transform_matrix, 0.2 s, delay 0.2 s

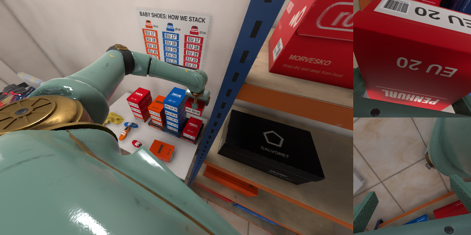R 27 -310 561, 0 1 -100, 1 100 1, 110. L 556 291 1038, 43 11 -89, -26 97 0, 98. Base. Head 41 50. Camera 87 49 1506, 48 42 -77, 65 -76 0
right matrix: -1.000 0.013 0.000 0.027 0.013 1.000 0.006 -0.310 0.000 0.006 -1.000 0.561; gripper: 0.110
left matrix: -0.864 -0.255 0.434 0.556 -0.229 0.967 0.111 0.291 -0.448 -0.003 -0.894 1.038; gripper: 0.098
base: 0.000 0.000 0.000
head: 0.714 0.880

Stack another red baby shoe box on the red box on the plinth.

right matrix: -1.000 0.013 0.001 0.026 0.013 1.000 0.005 -0.310 -0.001 0.005 -1.000 0.561
left matrix: -0.859 -0.260 0.441 0.556 -0.237 0.965 0.109 0.290 -0.454 -0.011 -0.891 0.929; gripper: 0.094
